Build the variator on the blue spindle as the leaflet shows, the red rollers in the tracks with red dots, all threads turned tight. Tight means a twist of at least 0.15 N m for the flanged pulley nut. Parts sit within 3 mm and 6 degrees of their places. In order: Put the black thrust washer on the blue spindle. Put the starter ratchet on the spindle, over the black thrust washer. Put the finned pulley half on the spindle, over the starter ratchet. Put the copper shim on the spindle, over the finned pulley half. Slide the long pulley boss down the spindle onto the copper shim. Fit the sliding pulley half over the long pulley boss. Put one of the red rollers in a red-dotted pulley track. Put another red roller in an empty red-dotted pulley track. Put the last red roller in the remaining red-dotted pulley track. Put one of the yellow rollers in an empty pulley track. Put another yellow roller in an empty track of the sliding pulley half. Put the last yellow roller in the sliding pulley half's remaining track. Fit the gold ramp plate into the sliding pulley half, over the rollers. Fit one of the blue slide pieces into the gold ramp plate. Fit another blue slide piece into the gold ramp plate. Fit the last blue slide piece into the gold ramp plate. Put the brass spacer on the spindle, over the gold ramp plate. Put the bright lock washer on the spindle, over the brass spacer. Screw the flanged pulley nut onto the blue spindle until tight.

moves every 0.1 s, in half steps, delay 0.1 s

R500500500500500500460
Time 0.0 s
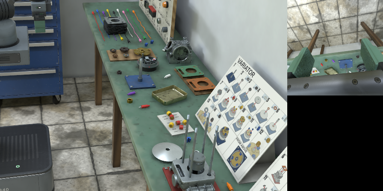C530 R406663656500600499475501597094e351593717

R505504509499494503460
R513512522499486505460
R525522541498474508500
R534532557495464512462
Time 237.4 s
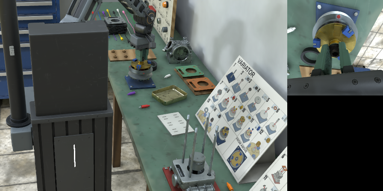C530 R509706686500600500413500451018e467607635

R502500503499602498500
R502500503499600498500
R502500503499600498500
R502500503499602498500
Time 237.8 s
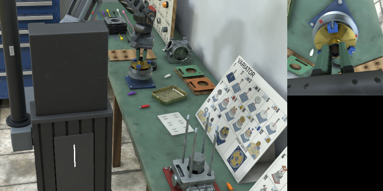C530 R509706686500600500403500526018e467607635

R504500502499602498500
R504500502499600498500
R504500502499600498500
R504500502499602498500
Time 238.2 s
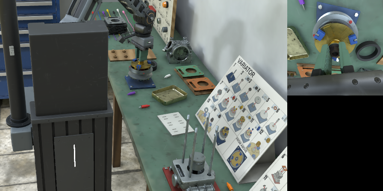C530 R509706687499600500450500586018e467607635

R505500501499602498500
R505500501499600498500
R504500500498600497500
R504500500496600498500
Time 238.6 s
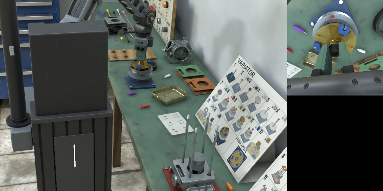C530 R509706687499600501525499597018e467607635

R504500500497600499500
R504500500499602498500
R503500498499602498500
R503500498499594498500
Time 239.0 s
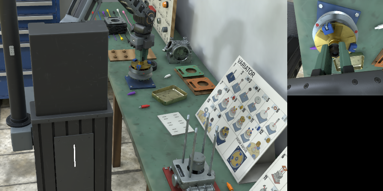C530 R509706687500600500585500552018e467607635

R503500498497560499500
hold
hold
hold
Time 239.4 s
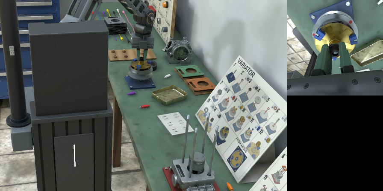C530 R509706687500600500599500511018e467607635

R502500499500502500510
hold
hold
hold
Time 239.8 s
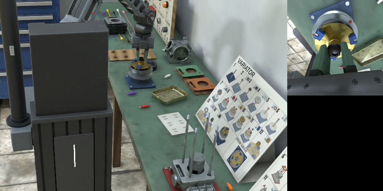C530 R509706687500600500600500509028e467607635

hold
hold
R499484503
R497468511500500500540
R497458530500500500540
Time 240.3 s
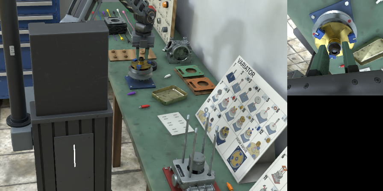C530 R509704687500600500600500509028e467606634

R496454549500500500540
R496450560500500500540
R496448563500500500540
R497452558500500500540
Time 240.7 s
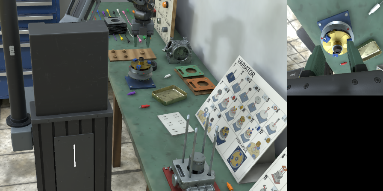C530 R508693698500600500600500509049e465607636

R497458550500500500540
R497468539
R497478527
hold
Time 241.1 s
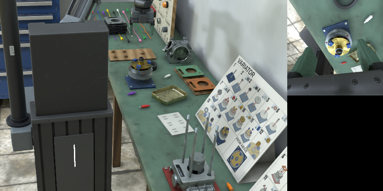C530 R507685708500600500600500509081e465609641

R499498503
R500500500
hold
hold
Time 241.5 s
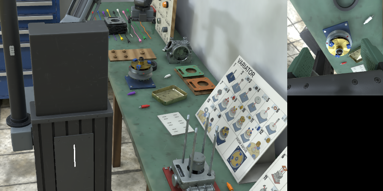C530 R507684709500600500600500509094e465610641

hold
hold
hold
hold
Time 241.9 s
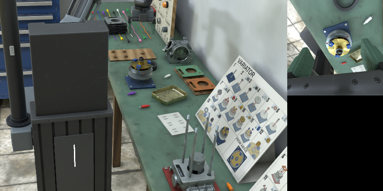C530 R507684709500600500600500509094e465610641

done
